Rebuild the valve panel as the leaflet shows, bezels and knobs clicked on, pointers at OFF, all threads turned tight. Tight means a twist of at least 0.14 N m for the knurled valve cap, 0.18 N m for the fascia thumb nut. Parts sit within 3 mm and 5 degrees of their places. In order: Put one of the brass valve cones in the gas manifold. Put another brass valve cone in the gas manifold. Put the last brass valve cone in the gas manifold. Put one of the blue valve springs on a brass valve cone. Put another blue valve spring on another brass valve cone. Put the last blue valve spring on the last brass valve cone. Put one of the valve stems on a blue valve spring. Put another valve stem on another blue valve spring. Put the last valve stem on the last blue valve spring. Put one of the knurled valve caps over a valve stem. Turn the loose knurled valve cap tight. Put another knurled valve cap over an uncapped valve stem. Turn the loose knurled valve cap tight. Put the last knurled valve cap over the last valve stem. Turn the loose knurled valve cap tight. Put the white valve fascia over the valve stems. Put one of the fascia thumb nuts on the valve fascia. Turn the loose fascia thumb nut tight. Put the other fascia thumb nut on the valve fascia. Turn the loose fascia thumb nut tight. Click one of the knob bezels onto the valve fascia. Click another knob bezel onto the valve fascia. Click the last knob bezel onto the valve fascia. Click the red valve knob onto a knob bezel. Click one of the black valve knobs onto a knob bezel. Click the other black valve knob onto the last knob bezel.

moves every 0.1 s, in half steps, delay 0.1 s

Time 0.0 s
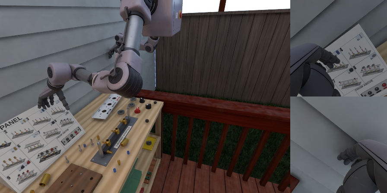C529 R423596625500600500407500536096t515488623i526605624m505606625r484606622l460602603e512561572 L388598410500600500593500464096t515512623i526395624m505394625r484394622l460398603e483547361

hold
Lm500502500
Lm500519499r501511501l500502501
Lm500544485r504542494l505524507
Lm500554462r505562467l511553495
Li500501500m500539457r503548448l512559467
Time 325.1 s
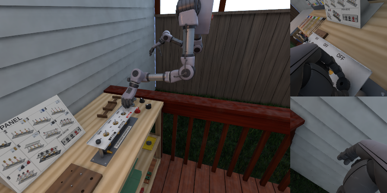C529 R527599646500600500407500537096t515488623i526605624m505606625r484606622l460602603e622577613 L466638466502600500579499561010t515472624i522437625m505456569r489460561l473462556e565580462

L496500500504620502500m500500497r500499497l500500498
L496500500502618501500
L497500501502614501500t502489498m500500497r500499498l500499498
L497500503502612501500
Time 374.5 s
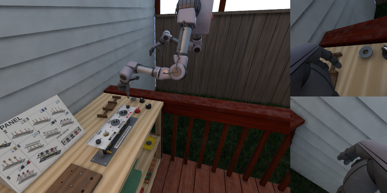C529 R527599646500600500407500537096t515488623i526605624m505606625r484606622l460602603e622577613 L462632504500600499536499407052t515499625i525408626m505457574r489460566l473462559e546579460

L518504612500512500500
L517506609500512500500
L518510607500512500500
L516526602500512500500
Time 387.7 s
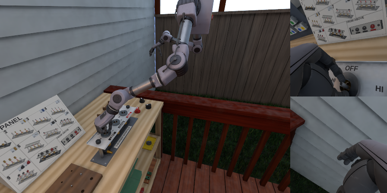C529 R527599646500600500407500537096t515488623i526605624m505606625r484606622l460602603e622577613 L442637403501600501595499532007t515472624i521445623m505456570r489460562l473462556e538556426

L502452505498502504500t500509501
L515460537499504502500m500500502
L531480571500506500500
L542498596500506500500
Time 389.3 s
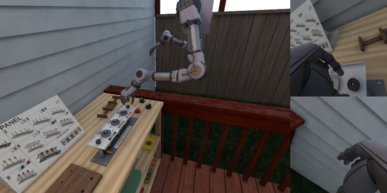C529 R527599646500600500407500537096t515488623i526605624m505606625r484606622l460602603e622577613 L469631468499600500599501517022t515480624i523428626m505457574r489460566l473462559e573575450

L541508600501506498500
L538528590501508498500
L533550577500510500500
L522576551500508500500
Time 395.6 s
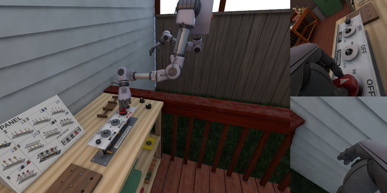C529 R527599646500600500407500537096t515488623i526605624m505606625r484606622l460602603e622577613 L461633450500600500496500600004t515468624i521442625m505455563r488457556l472459550e542579465

hold
hold
hold
L500504500
L500510500
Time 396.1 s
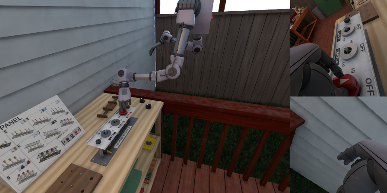C529 R527599646500600500407500537096t515488623i526605624m505606625r484606622l460602603e622577613 L461634450500600500496500600004t515468624i521442625m505455563r488457556l472459550e542579465

L500512500
L502514501
L504518500
L504520500
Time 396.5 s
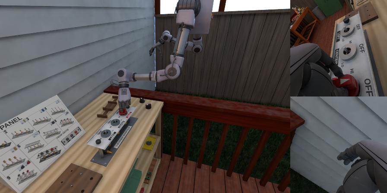C529 R527599646500600500407500537096t515488623i526605624m505606625r484606622l460602603e622577613 L460634450499600500496500600004t515468624i521442625m505455563r488457556l472459550e541579465

L504524500t502478492
L504526502
hold
hold
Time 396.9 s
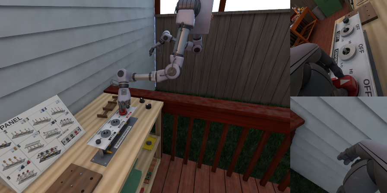C529 R527599646500600500407500537096t515488623i526605624m505606625r484606622l460602603e622577613 L460634450499600500496500600004t512469624i521443625m505455563r488457556l472459550e541579465

hold
L508516501
L511506500
L508500501
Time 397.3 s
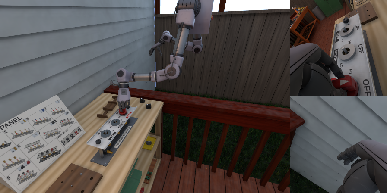C529 R527599646500600500407500537096t515488623i526605624m505606625r484606622l460602603e622577613 L460634450499600500496500600004t512468624i521443625m505455563r488457556l472459550e541579465

L504496500
L500494500
hold
hold
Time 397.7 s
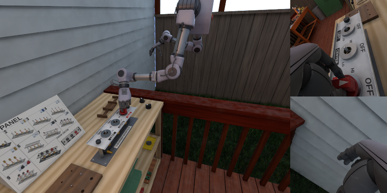C529 R527599646500600500407500537096t515488623i526605624m505606625r484606622l460602603e622577613 L461634450500600500496500600004t511468624i521443625m505455563r488457556l472459550e542579465

Lt505483495i499515494
Lt502494499i500505499
L500494500t500501500i500500499
L500496500i500500499
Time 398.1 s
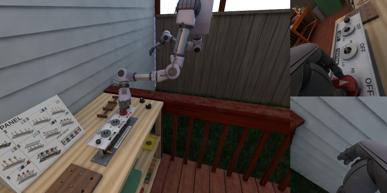C529 R527599646500600500407500537096t515488623i526605624m505606625r484606622l460602603e622577613 L461634450500600500496500600006t511469624i521441626m505455563r488457556l472459550e542579465

Lt500500499i500500499
Lt500500499i500499500
L500496500t500502500i500497500
L500490500500502500500t502506500i501492500m500501503r500501503l500501502
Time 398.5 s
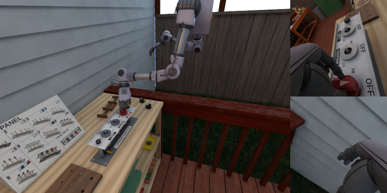C529 R527599646500600500407500537096t515488623i526605624m505606625r484606622l460602603e622577613 L461633450500600500496500600008t511471624i522439625m505455563r488457556l472459550e542579465

L500474500500508500500t503509500i501490500m500501507r500501505l501502505
L504458502500518500500i501491501m500502507r500501505l501502506
L518460514500538500500t502504501m500500506r500501505l500502505
L536474528500556500500m500499504r500501504l500501504
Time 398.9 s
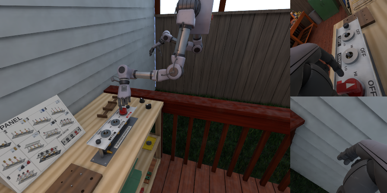C529 R527599646500600500407500537096t515488623i526605624m505606625r484606622l460602603e622577613 L461627450499600500505500600021t514479624i523429626m505457570r488458561l473462556e543579463

L550492541501566498500m500499503r500501504
L552498546500566500500m500500502
L552498546500566500500r500501501
L554500547500566500500
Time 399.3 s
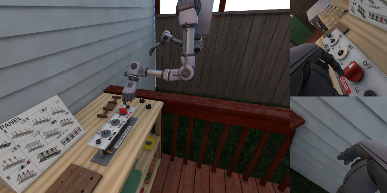C529 R527599646500600500407500537096t515488623i526605624m505606625r484606622l460602603e622577613 L472624460500600499554501584022t514480625i523428626m505457574r489460566l473463559e565579459

L555500545502566501500
L554500547502568501500
L554498547502566501500
L554498547500566500500
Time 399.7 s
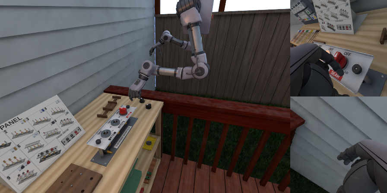C529 R527599646500600500407500537096t515488623i526605624m505606625r484606622l460602603e622577613 L483624469499600499587501550022t514480625i523428626m505457574r489460566l473463559e584576458

L555500545501566498500
L552500546503566499500
L554500547503568499500
L556500547503566499500
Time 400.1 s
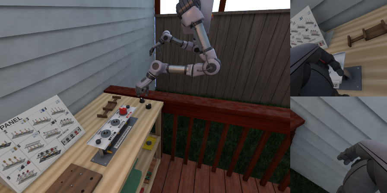C529 R527599646500600500407500537096t515488623i526605624m505606625r484606622l460602603e622577613 L494624479499600499600501506022t514480625i523428626m505457574r489460566l473463559e597570456

L556500547503568499500
L556500547503568499500
L554500547503566499500
L552504546501566498500
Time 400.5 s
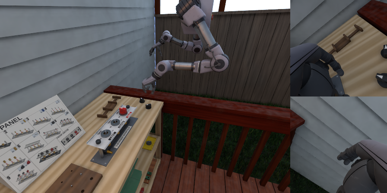C529 R527599646500600500407500537096t515488623i526605624m505606625r484606622l460602603e622577613 L506623488499600499592500460022t515480625i523428626m505457574r489460566l473463559e604564455

L539516536501564498500
L525526523503556499500
L511522509503534499500
hold
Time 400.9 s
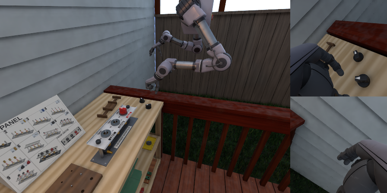C529 R527599646500600500407500537096t515488623i526605624m505606625r484606622l460602603e622577613 L511627493499600500571501429022t515480625i523428626m505457574r489460566l473463559e603563450

hold
L500500500501500498500
L500500500
hold
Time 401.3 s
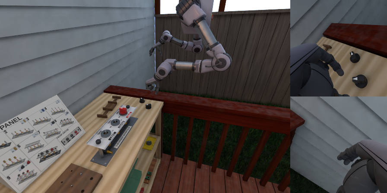C529 R527599646500600500407500537096t515488623i526605624m505606625r484606622l460602603e622577613 L512627493499600500570501429022t515480625i523428626m505457574r489460566l473463559e602563449

hold
hold
B500501495
B499505482
B499510463
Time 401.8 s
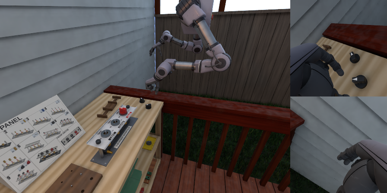C529 R528599647500600500407500538096t515488623i526605624m505606625r484606622l460602603e623577613 L511627494500600500570500428022t515480625i523428626m505457574r489460566l473463559e602563449

B499514447
B499516437
B498517436
B498515442
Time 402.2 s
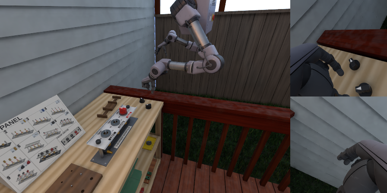C529 R547599649500600500415500553096t515488623i526605624m505606625r484606622l460602603e634577599 L504627502500600500556500417022t515480625i523428626m505457574r489460566l473463559e585563442

B499512457
B500506476
hold
hold
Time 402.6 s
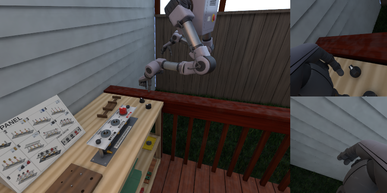C529 R555599649500600500420500560096t515488623i526605624m505606625r484606622l460602603e639577592 L500627506500600500549500413022t515480625i523428626m505457574r489460566l473463559e576563439

hold
hold
hold
L500504500
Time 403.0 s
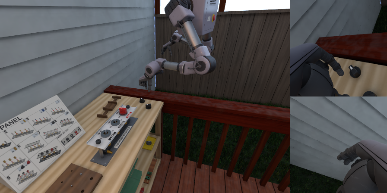C529 R555599649500600500420500560096t515488623i526605624m505606625r484606622l460602603e638577592 L500627506500600500549500413022t515480625i523428626m505457574r489460566l473463559e576563439

L500518500
L498538500
L498562500
L498580500
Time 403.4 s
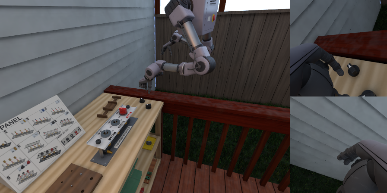C529 R555599649500600500420500560096t515488623i526605624m505606625r484606622l460602603e638577592 L500632506500600500549500413022t515480625i523428626m505457574r489460566l473463559e576564440

L500586500
L500582500
L500566500
L500550500
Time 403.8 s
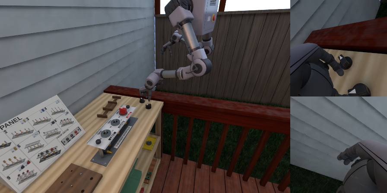C529 R555599649500600500420500560096t515488623i526605624m505606625r484606622l460602603e638577592 L500651506500600500549500413022t515480625i523428626m505457574r489460566l473463559e574569447

L500528500
hold
hold
hold
hold
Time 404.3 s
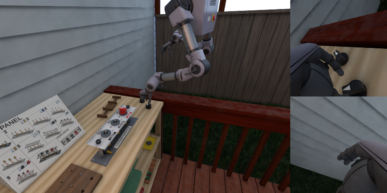C529 R555599649500600500420500560096t515488623i526605624m505606625r484606622l460602603e638577592 L500654506500600500549501413022t515480625i523428626m505457574r489460566l473463559e573570449

L502516502500496498500t501496500i500503500
L503532504500492500500t501497500i500502500
L503538504t501492498i500507498m500500499
L504534503500496500500t500498500i500502500m500500501
L500530500t500496499i500504499m500500501
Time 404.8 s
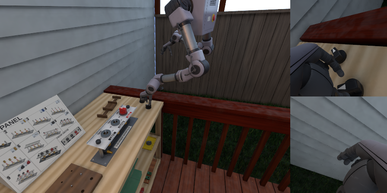C529 R555599650500600500420500560096t515488623i526605624m505606625r484606622l460602603e638577592 L501659507500600500552500415016t515475624i522432625m505457574r489460566l473463559e574571452

L500528500t500490498i499510498m500500498r500499498l500500498
L500518500t499500500i500500501m500499500r500500501l500500501
Lt500498500i500501500m500500499r500500501l500500501
Lt500505501i501494501m500500501
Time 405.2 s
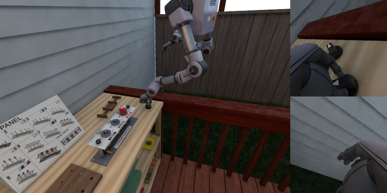C529 R555599649500600500420500560096t515488623i526605624m505606625r484606622l460602603e638577592 L501665506500600500553500415009t515470624i522437625m505456573r489460566l473463559e572573454

Li500496501
Lt500500501i500500501
Lt500495500i500504500
Li499506500
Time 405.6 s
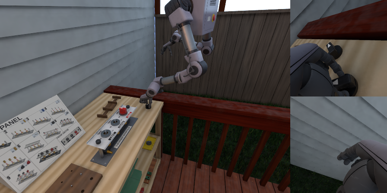C529 R555599649500600500420500560096t515488623i526605624m505606625r484606622l460602603e638577592 L501665506500600500553500415012t515472624i522435626m505456574r489460566l473463559e572573454

L500500500t500495500i499506500
Lt500501500i499506500
Lt500501500
Lt501491498i499509497m500500499r500500499l500500499
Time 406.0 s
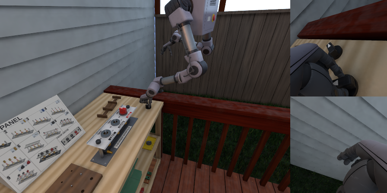C529 R555599649500600500420500560096t515488623i526605624m505606625r484606622l460602603e638577592 L501664507500600500553500415007t515470625i522440626m505456574r489460566l473463559e572573454

Lt502481495i499514494m500500497r500500497l500500497
L500496500t503475491i499519490
L500474500t503477492i498520491m500500497r500500497l500500497
L496446497500502500500i498521491m500500497r500500497
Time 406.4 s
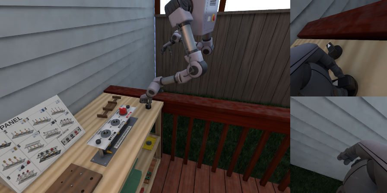C529 R555599649500600500420500560096t515488623i526605624m505606625r484606622l460602603e638577592 L501664507500600500553500415003t513467624i521441625m505456571r489460563l473462557e573572453

L476432485499512504500t506479493i498522491m500500497r500500497l500500498
L450430469499524506500m500500497r500500497l500500498
L425440454499534508500
L412452446501542508500t506478492m500500497r500499497l500499498
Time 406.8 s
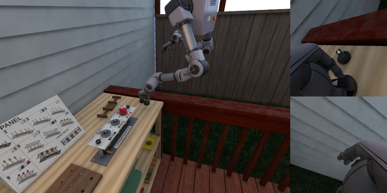C529 R555599649500600500420500560096t515488623i526605624m505606625r484606622l460602603e639577592 L494651502497600500543501410003t512467624i521442626m505456567r489460559l473462554e564568439

L409454443499546506500
L411450442497546504500m500500497r500499498l500499498
L420446437494544501500
L427444430492544497500t507478492m500499498r500499499l500499499
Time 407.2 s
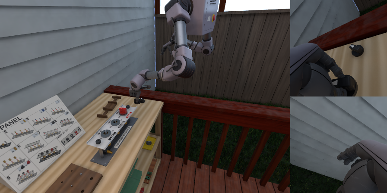C529 R555599649500600500420500560096t515488623i526605624m505606625r484606622l460602603e639577592 L478642493493600500517502401003t512467624i521442626m505456564r488459557l473461552e541559424

L435444425491540493500
L440444417491534489500
L451448411492526487500
L456452403492520485500
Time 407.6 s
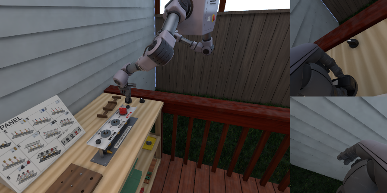C529 R555599649500600500420500560096t515488623i526605624m505606625r484606622l460602603e639577592 L465631477496600496488496401004t513467624i521441626m505455563r488458556l472461551e513535414

L463456398494512485500
L465458396498504486500
L466460393502496488500
L463464396505492495500
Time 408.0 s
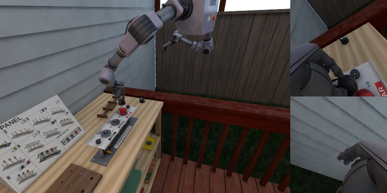C529 R555599649500600500420500560096t515488623i526605624m505606625r484606622l460602603e639577592 L456621454506600492478494403004t513467624i521441626m505455563r488458556l472461551e494510416

L459464400510488503500
L453468411511486512500
L462498436507488511500
L476536465503494506500
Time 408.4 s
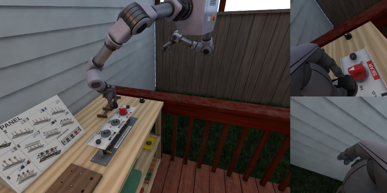C529 R555599649500600500420500560096t515488623i526605624m505606625r484606622l460602603e639577592 L447614434502600499487499401004t513467624i521441626m505455563r488458556l472461551e492507417

L492564487503496504500
L495570495
L496562499
L499540504498500500500
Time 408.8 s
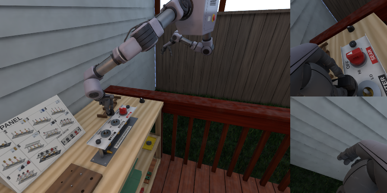C529 R555599649500600500420500560096t515488623i526605624m505606625r484606622l460602603e638577592 L445624431500600501489501401004t513467624i521441626m505455563r488458556l472461551e500526417

hold
Lt507478492i498522490r500499500l500499500
hold
hold
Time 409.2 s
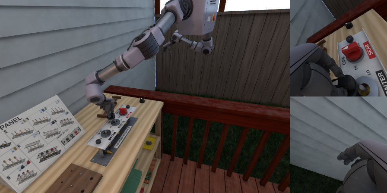C529 R555599649500600500420500560096t515488623i526605624m505606625r484606622l460602603e638577592 L444629431500600500489500401004t514467624i521441626m505455563r488457556l472460551e501532419

hold
hold
L500500502
hold
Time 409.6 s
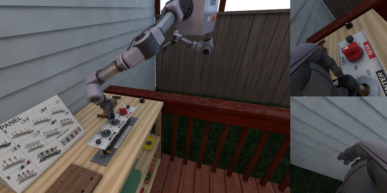C529 R555599649500600500420500560096t515488623i526605624m505606625r484606622l460602603e638577592 L445629431500600500489500401004t515467624i521441626m505455563r488457556l472460551e501532419

hold
L502500498
L513500494500498500500
L522500487500496500500
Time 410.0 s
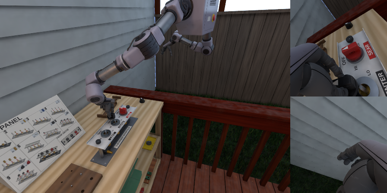C529 R555599649500600500420500560096t515488623i526605624m505606625r484606622l460602603e638577592 L445629431500600500489500401004t515467624i521441626m505455563r488457556l472460551e501532419

L529500482500494500500
L526500483500494500500
L517502490
L506504497
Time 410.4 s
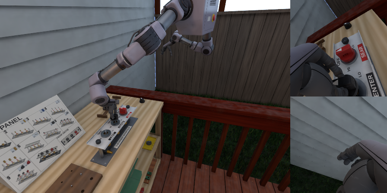C529 R555599649500600500420500560096t515488623i526605624m505606625r484606622l460602603e639577592 L450629428500600500493500400004t515468624i521441626m505455563r488457556l472460551e503526415

L500506500
L500508500
L500510500
L500514502
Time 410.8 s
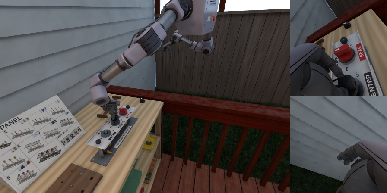C529 R555599649500600500420500560096t515488623i526605624m505606625r484606622l460602603e638577592 L450631428500600500493500400004t515468624i521441626m505455563r488457556l472460551e503528416

L500516500
L500514500
L500508500
hold
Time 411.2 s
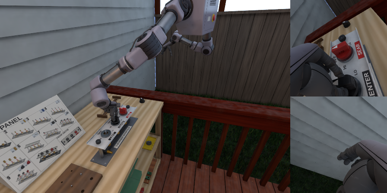C529 R555599649500600500420500560096t515488623i526605624m505606625r484606622l460602603e638577592 L450633428500600500493500400004t515468624i521441626m505455563r488457556l472460551e504532417

hold
hold
hold
L500504500
L500508500
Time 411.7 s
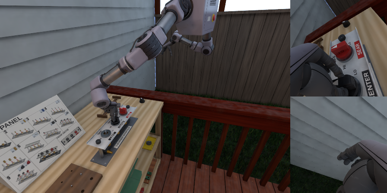C529 R555599649500600500420500560096t515488623i526605624m505606625r484606622l460602603e638577592 L451634428500600500493500400004t515468624i521441626m505455563r488457556l472460551e504533417

L500510500
L502512500
L504516501
L504518501
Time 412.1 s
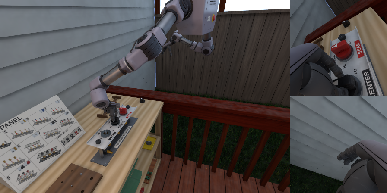C529 R555599649500600500420500560096t515488623i526605624m505606625r484606622l460602603e638577592 L450634428500600500493500400004t515468624i521442626m505455563r488457556l472460551e504534418

L504522501t502478492
L506524501
hold
hold
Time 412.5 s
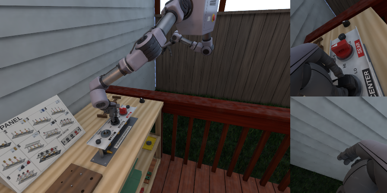C529 R555599649500600500420500560096t515488623i526605624m505606625r484606622l460602603e638577592 L450634428501600500493500400004t515468624i521442626m505455563r488457556l472460551e504535419

L506514501
L506504501
L504498501
L502494502
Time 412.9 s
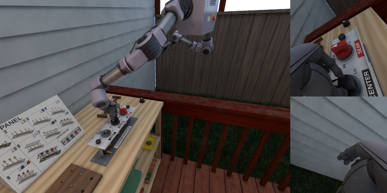C529 R555599649500600500420500560096t515488623i526605624m505606625r484606622l460602603e638577592 L450634428501600500493500400004t513467624i521442626m505455563r488457556l472460551e504533418

L500494502
hold
hold
L498494498500490500500t507478492
